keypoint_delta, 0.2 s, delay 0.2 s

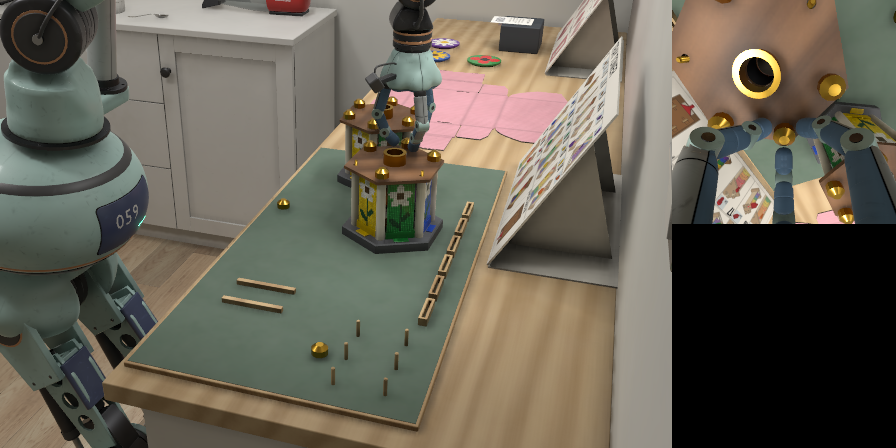R 118 486 1224, 0 100 0, -30 0 95, 27, tips 0 -22 146, 19 11 146, -19 11 146. Base. Camera 634, 0 46 89, 100 0 0

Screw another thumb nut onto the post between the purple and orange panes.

R501501500520499533476499467t500504500i496498500m504498500 B500500500
